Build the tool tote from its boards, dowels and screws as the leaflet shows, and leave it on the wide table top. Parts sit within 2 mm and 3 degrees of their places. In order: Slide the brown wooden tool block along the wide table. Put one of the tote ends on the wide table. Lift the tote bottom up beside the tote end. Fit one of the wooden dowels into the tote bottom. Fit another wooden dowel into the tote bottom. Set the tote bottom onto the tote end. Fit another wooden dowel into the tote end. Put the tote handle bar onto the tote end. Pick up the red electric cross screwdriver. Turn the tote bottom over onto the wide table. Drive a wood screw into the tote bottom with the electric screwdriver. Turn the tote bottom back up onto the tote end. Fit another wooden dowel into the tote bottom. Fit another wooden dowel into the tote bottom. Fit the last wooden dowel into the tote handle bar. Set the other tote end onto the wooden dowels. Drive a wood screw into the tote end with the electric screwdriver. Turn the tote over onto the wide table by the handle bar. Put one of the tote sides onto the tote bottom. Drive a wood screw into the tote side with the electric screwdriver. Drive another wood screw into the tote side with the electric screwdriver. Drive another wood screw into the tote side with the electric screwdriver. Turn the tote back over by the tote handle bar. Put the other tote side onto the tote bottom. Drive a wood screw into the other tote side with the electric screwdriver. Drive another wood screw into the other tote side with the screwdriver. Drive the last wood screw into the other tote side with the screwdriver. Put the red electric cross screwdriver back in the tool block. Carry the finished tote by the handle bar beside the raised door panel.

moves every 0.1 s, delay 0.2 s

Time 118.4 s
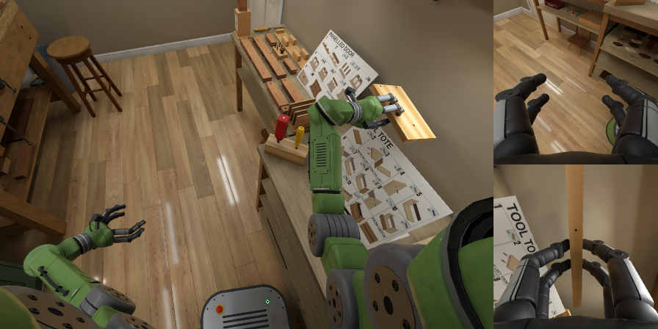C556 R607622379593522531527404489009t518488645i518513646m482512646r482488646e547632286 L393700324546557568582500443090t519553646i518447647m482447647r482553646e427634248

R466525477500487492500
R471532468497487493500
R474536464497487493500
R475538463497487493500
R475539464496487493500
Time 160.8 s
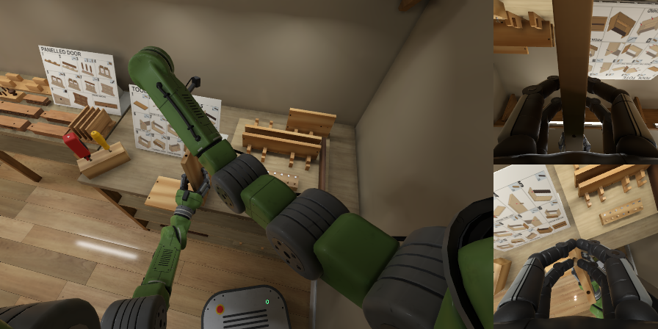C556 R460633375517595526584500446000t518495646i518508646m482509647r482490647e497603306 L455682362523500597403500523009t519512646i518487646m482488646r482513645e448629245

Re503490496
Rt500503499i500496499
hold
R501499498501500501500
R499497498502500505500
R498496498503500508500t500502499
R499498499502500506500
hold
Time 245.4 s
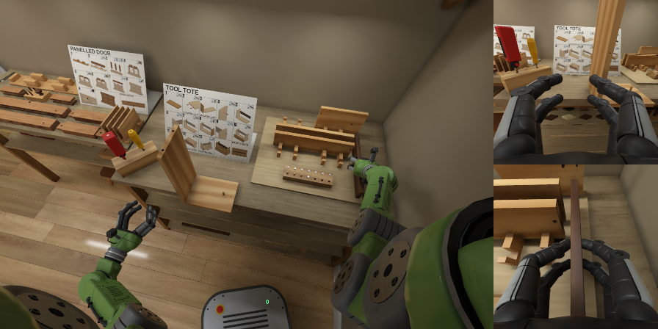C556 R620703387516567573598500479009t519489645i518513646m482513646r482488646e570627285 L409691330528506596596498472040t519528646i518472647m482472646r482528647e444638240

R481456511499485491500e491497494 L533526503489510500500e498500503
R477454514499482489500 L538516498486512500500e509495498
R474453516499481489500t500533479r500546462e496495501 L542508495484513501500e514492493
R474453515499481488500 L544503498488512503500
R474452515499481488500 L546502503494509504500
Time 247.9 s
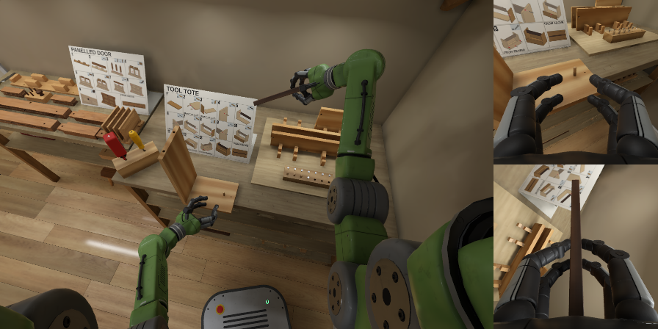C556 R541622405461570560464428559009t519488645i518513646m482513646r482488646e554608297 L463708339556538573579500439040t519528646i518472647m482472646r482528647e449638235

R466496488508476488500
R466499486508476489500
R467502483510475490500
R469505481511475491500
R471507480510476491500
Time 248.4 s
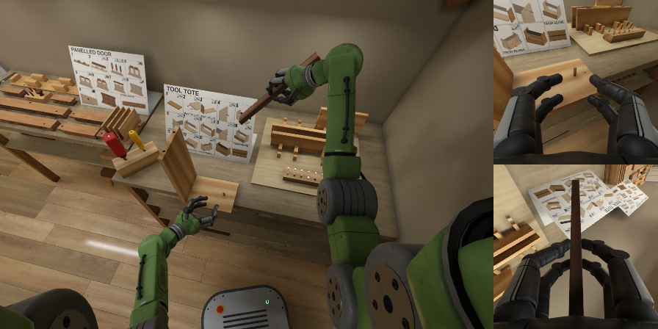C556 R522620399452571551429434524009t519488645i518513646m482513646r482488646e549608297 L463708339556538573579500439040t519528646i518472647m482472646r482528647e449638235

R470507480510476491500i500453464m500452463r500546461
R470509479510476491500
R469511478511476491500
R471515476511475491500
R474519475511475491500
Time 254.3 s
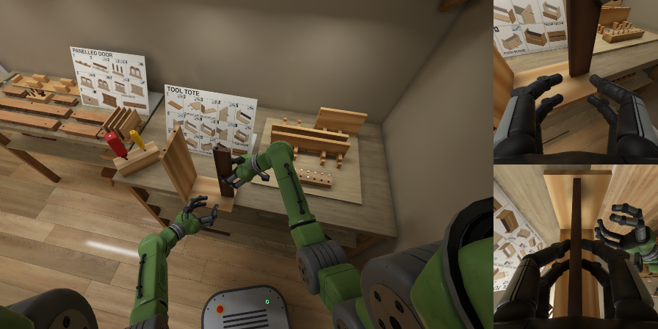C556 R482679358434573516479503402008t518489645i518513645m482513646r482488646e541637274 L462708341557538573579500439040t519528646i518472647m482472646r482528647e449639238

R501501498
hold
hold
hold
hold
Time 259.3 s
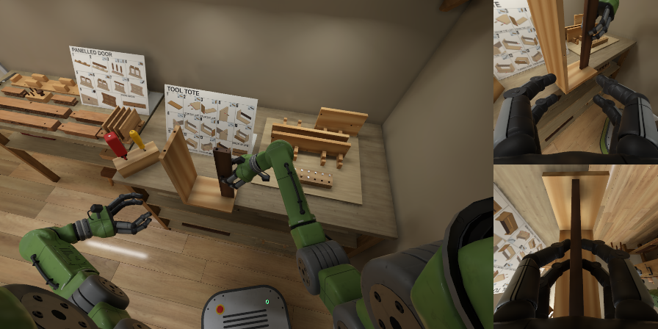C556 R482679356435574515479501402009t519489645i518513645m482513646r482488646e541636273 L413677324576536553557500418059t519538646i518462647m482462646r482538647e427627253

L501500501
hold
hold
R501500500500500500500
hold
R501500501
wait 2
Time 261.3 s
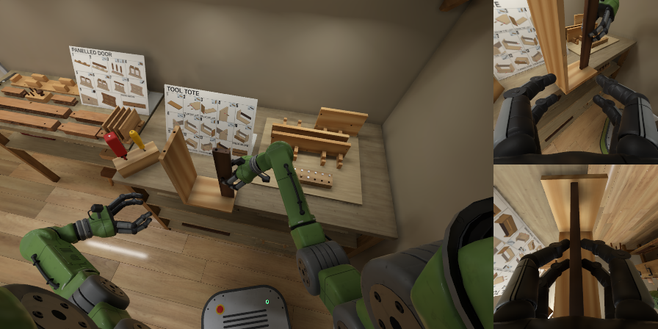C556 R482681355435575514479500402013t519486646i518515646m482515646r482486647e541636272 L413677324576536553557500418059t519538646i518462647m482462646r482538647e426627252

Rt500490500i500511500m500510500r500489500
Rt500487500i500512500m500512500r500486499
Rt500490500r500489500
Rm500505500
hold
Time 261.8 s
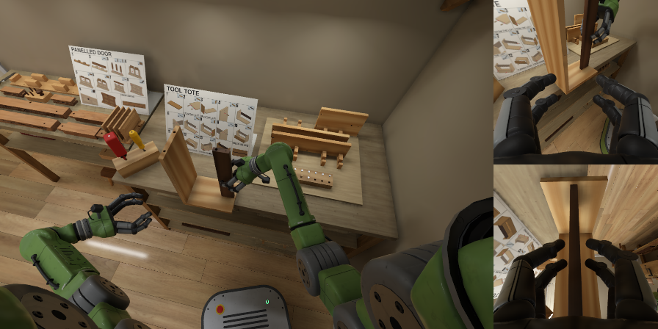C556 R482682355435575514479500402035t519474646i518525646m482525647r482475646e541637271 L413677324576536553557500418059t519538646i518462647m482462646r482538647e427627252

hold
hold
hold
R502498498
R504496498
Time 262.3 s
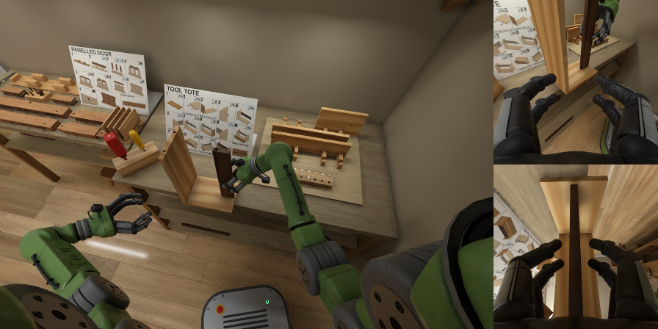C556 R482682355435575514479500402040t519472646i518528646m482528647r482472647e541637271 L413677324576536553557500418059t519538646i518462647m482462646r482538647e427627251

R511488497
R520477496
R523467495
R520462495499500501500
R512456497
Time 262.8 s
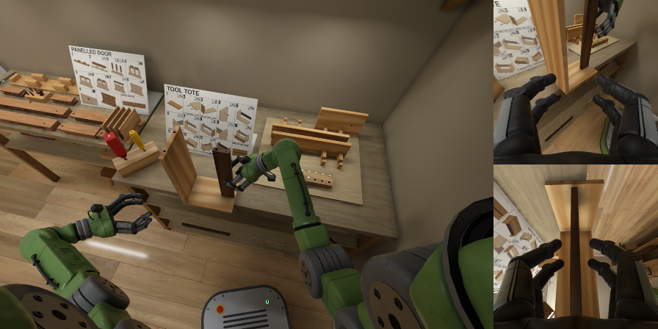C556 R488675354435575514479500402040t519472646i518528646m482528647r482472647e543636270 L413677324576536553557500418059t519538646i518462647m482462646r482538647e427627251

R505450499498501501500
R505450500498502502500
R511456498497502503500
R525471495496504504500
R540486492496506505500
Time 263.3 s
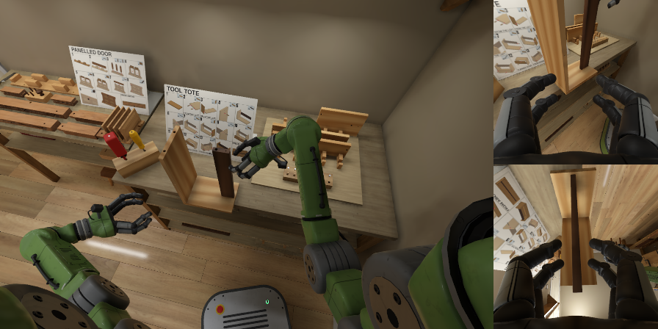C556 R493651353434574514476498403040t519472646i518528646m482528647r482472647e544630271 L413677324576536553557500418059t519538646i518462647m482462646r482538647e427627252

R549495490497508503500
R552498489499509499500
R546494489501509496500
R538487491503508494500
R524472494504507495500
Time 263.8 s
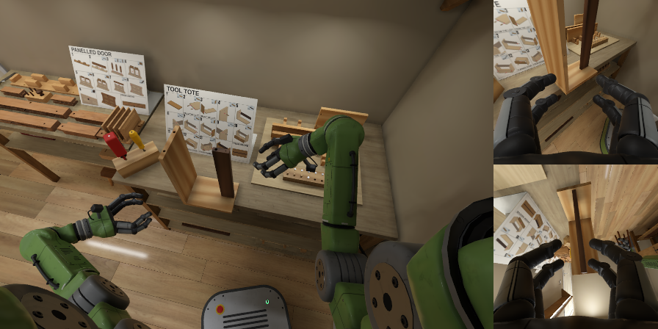C556 R515645349434572521464493407040t519472646i518528646m482528647r482472647e548628266 L413677324576536553557500418059t519538646i518462647m482462646r482538647e426627252

R511458497503505496500
R503464499
R501484500
R501497500500500500500
hold
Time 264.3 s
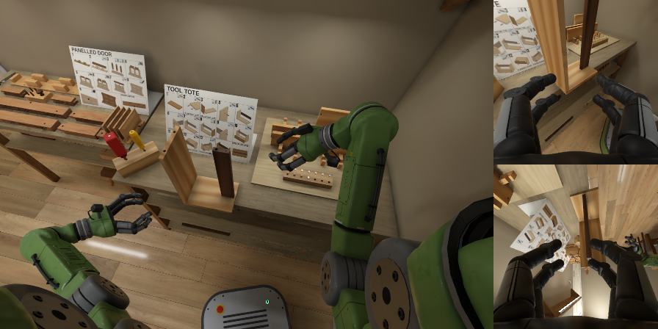C556 R524630347441575530455500411040t519472646i518528646m482528647r482472647e549623263 L413677324576536553557500418059t519538646i518462647m482462646r482538647e427627252

hold
B503503500
B509510500
B518518500
B527527500
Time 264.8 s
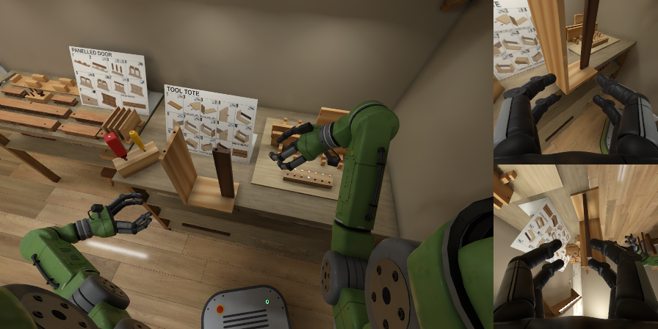C556 R524630348441575530455500411040t519472646i518528646m482528647r482472647e548622264 L413677324576537553557500418059t519538646i518462647m482462646r482538647e426627252

B534534500
B540540500
B544544500
B546546500
B546546500
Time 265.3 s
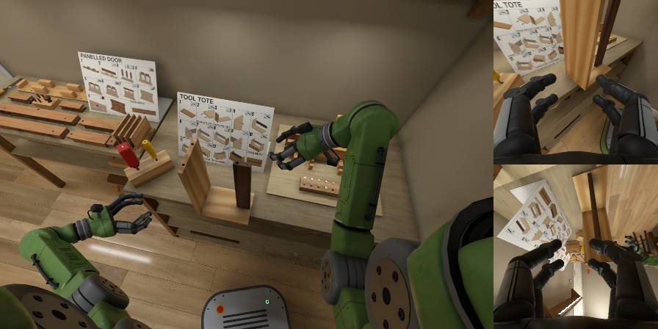C556 R524630348441575530455500411040t519472646i518528646m482528647r482472647e551622262 L413677324576537554557500418059t519538646i518462647m482462646r482538647e428627250

B545545500
B542542500
R502499498500500500500 B537538500
R502499498 B530531500
B523523500
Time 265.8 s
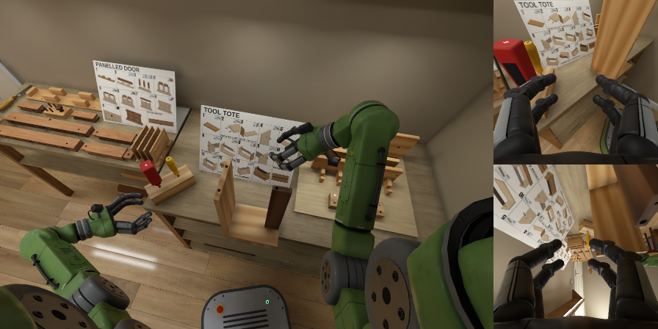C556 R524630347441575530455500411040t519472646i518528646m482528647r482472647e552622261 L414677323576536553557500418059t519538646i518462647m482462646r482538647e429627249

B515515500
hold
hold
hold
hold
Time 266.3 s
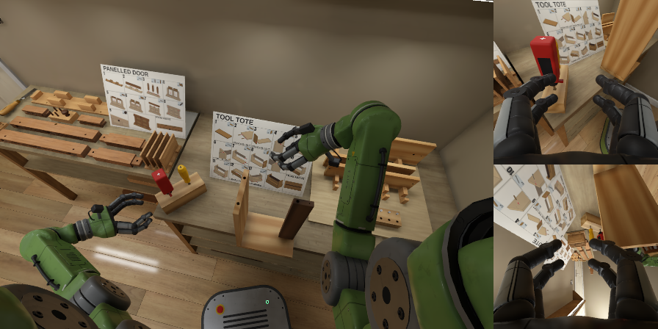C556 R525630346441575530455500411040t519472646i518528646m482528647r482472647e550622262 L414677323576536553557500418059t519538646i518462647m482462646r482538647e429627250

hold
hold
hold
hold
hold
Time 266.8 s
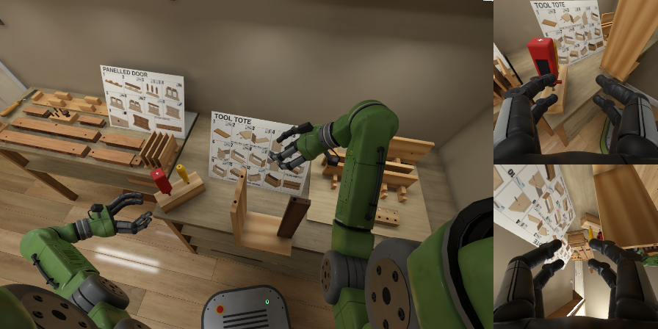C556 R524630347441575530455500411040t519472646i518528646m482528647r482472647e549622263 L413677324576537553557500418059t519538646i518462647m482462646r482538647e426627252

hold
hold
L495500512
L489501524
L487501527
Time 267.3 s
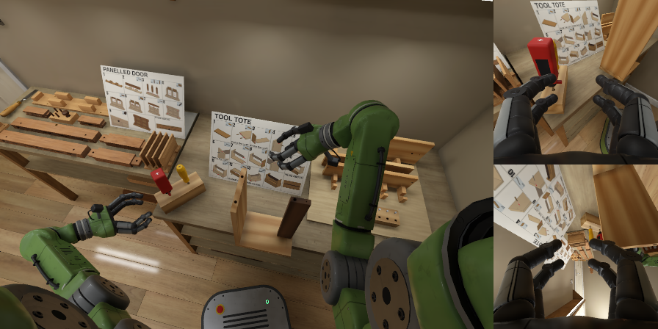C556 R524630347441575530455500411040t519472646i518528646m482528647r482472647e548622264 L413677324576536553557500418059t519538646i518462647m482462646r482538647e426627252

L489502522
L491501518501499500500
L494499514
L496499510
L497499507
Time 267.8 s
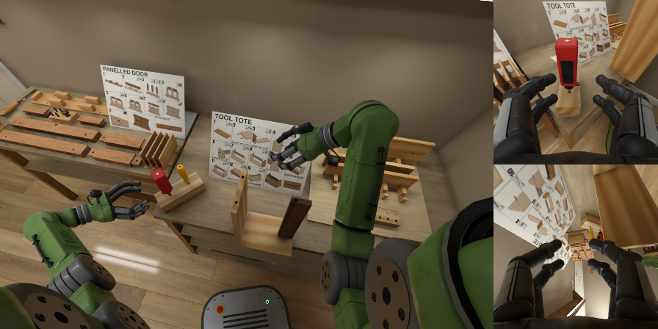C556 R524630347441575530455500411040t519472646i518528646m482528647r482472647e549622263 L408678336577535554557500418059t519538646i518462647m482462646r482538647e418626260

hold
hold
L501500499
hold
hold
hold
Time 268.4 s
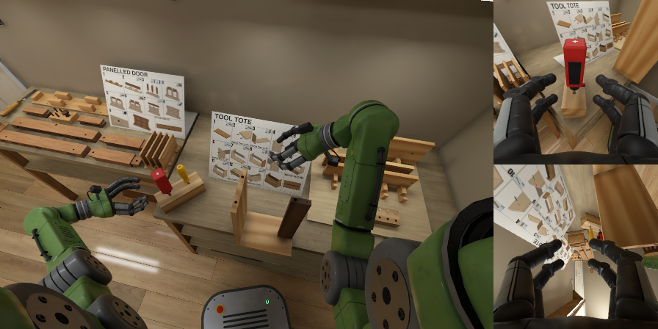C556 R524630347441575530455500411040t519472646i518528646m482528647r482472647e549622263 L406678339576536554558500418059t519538646i518462647m482462646r482538647e415625263

hold
L500499499
hold
L500499498
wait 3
L509503505t500495500i500505500m500505500r500496500
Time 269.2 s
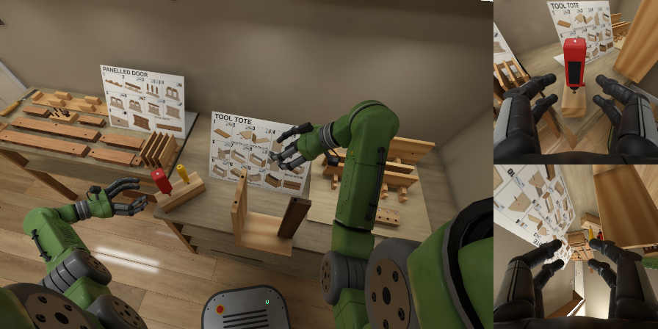C556 R524630347441575530455500411040t519472646i518528646m482528647r482472647e549622263 L406678339576536554558500418059t519538646i518462647m482462646r482538647e415625263

L517507511t500490499i500515498m500514498r500485498
L520509514t500499500i500502500m500502500r500498500
L519508514500500501500t500493499i500510498m500510498r500490498
L520508514t500502501i500496501m500496501r500504501
L520509513
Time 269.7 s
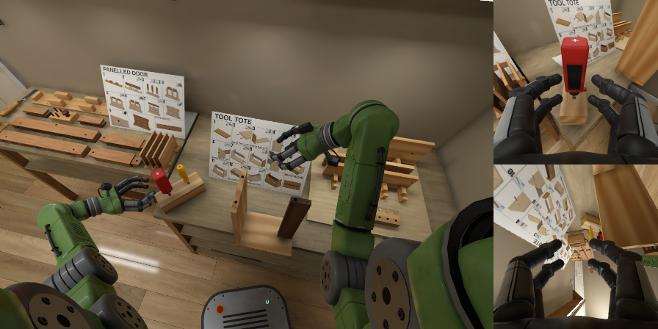C556 R524630347441575530455500411040t519472646i518528646m482528647r482472647e549622263 L412681344576536554557500418046t519532646i518470646m482470646r482530646e417627264

L519508513r500505501
L518508512
L511505507
hold
L501499499
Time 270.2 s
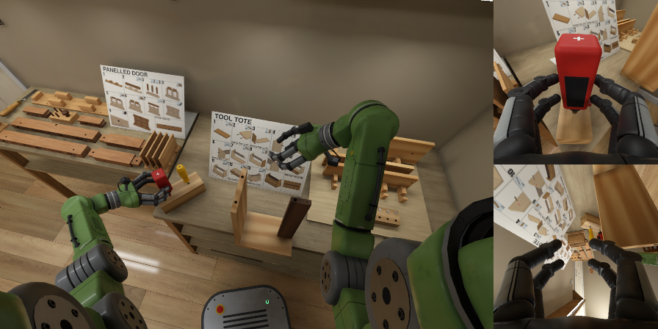C556 R524630347441575530455500411040t519472646i518528646m482528647r482472647e549622263 L422686351576536553557500418049t519533647i518468647m482467647r482533647e421629267

hold
Lt500497500i500503500m500503500r500497500
Lt500495500i500505500m500505500r500495500
Lt500494500i500505500r500495500
Lt500494500i500506500m500505500r500495500
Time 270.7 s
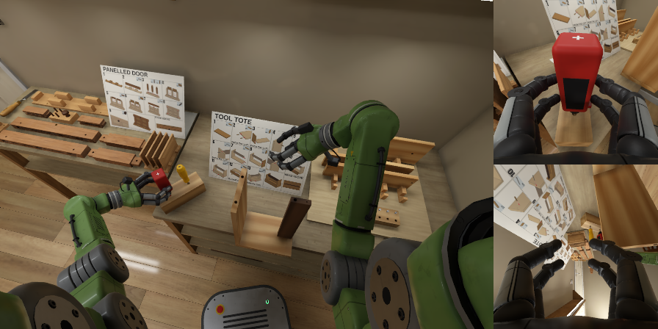C556 R524630347441575530455500411040t519472646i518528646m482528647r482472647e549622263 L422686351576536554557500418047t519531647i518469647m482468647r482532647e421629267

Lt500494500i500506500m500505500r500495500
Lt500499500i500501500m500501500r500495500
Lt500491497i500511496m500511497r500490497
Lt500476490i500533486m500532487r500469487
Lt500464482i500549472m500548473r500453473
Lt500461479i500553467m500552468r500450468
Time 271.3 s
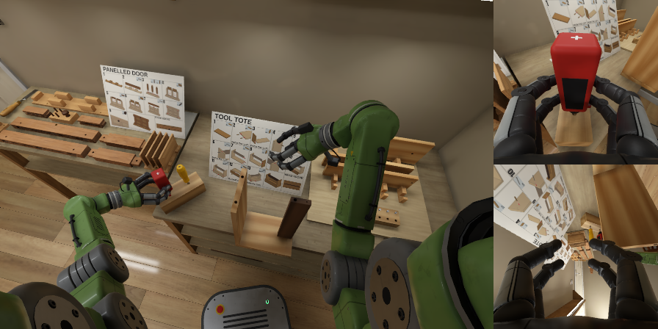C556 R524630347441575530455500411040t519472646i518528646m482528647r482472647e549622263 L422686351576536554557500418037t519526647i518473647m482472647r482526647e421629267

Lt500462480r500451469
hold
hold
Lm500551469
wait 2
R482488495503504503500
R463476491507508505500
R455471489509510506500
R455471489509510507500
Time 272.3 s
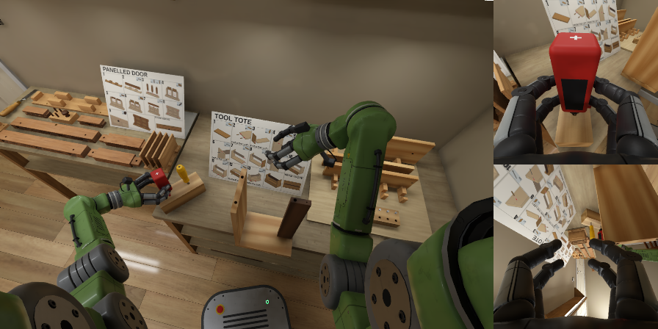C556 R519627346441573534451502413040t519472646i518528646m482528647r482472647e548623261 L422686351576536554557500418035t519524646i518474646m482473646r482524646e421629266

R456471489508509508500
R456473490508509508500
R457481488508510507500
R458491485509510507500
R460505480510511508500
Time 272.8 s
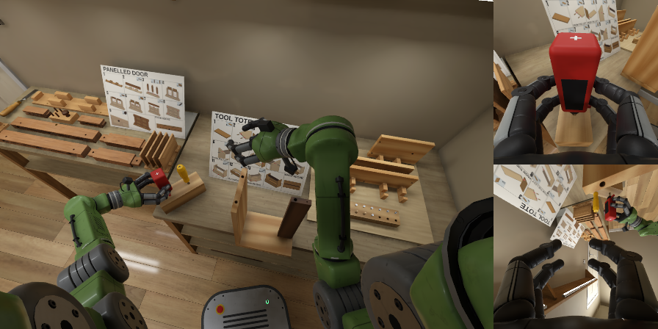C556 R495612342441559556436508424040t519472646i518528646m482528647r482472647e546627254 L422686351576536554557500418035t519524646i518474646m482473646r482524646e422629267

R462517476510512509500
R463525473510511508500
R463529473510511508500
R465531473510511508500
R468534474510511507500
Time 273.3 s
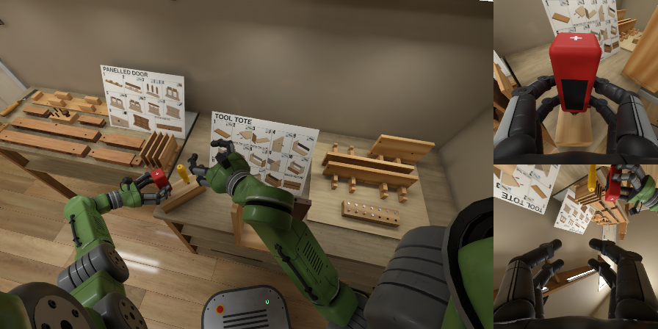C556 R473618332449540576420509441040t519472646i518528646m482528647r482472647e554635244 L422686351576536554557500418035t519524646i518474646m482473646r482524646e422629267

R474538474509509506500
R480541475507507505500
R486545476506506505500
R488547477506506505500 L501496499
R488548477505505504500 L501484499
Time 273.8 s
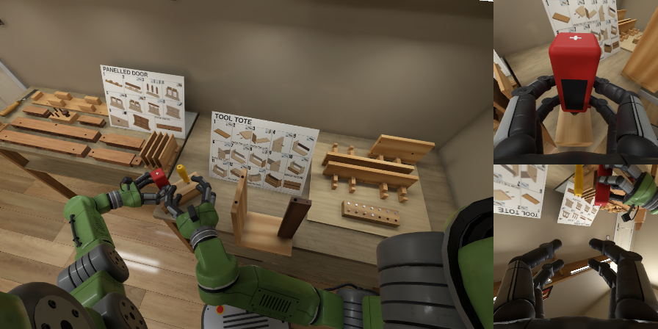C556 R459638319459523588410508457040t519472646i518528646m482528647r482472647e558641248 L422686351576536554558500418035t519524646i518474646m482473646r482524646e422629267

R488548477504505504500 L500471499
R489548477505506504500 L500464499
R489548477505506504500 L501463499
R488548477504506504500 L501462499
R487547477504506505500 L500461499
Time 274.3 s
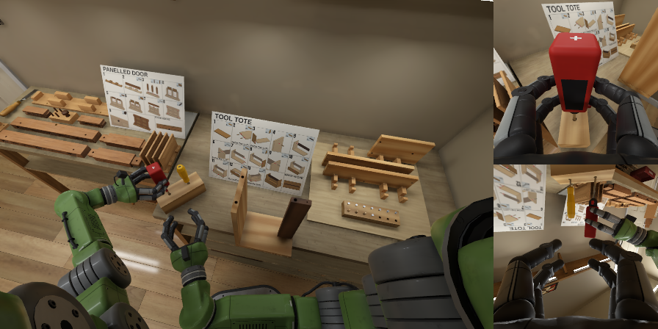C556 R452664307468510594406505467040t519472646i518528646m482528647r482472647e550645251 L422675351576536554558500418035t519524646i518474646m482473646r482524646e424628264

R487548477504506505500 L500454499
R489545479504506504500 L501450500
R494527487 L502466499
R499509495 L502486499
hold
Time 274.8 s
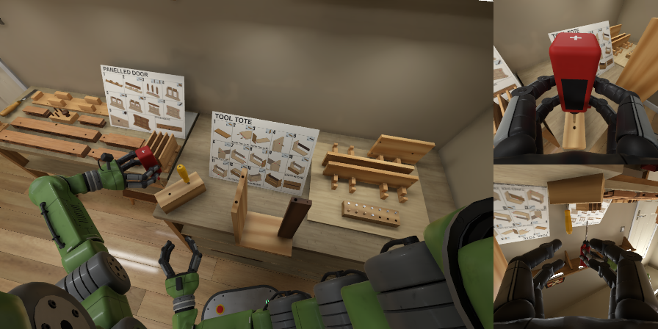C556 R446687296478499597403500478040t519472646i518528646m482528647r482472647e525645247 L422653352576537554558501419035t519524646i518474646m482473646r482524646e427622261

L502498500500500500500
hold
hold
hold
hold
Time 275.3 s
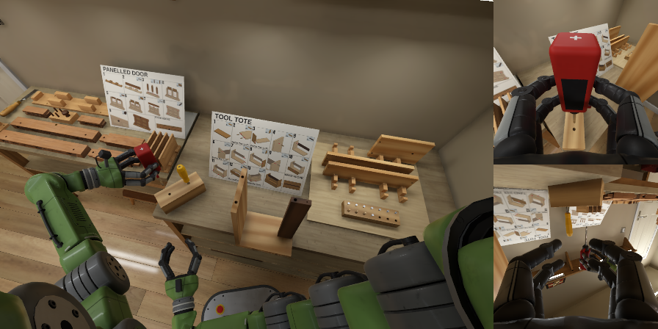C556 R445688296478500598402500478040t519472646i518528646m482528647r482472647e521644246 L422652351576537554558500418035t519524646i518474646m482473646r482524646e427621261

hold
hold
hold
B493497496
B481491489
B468485481
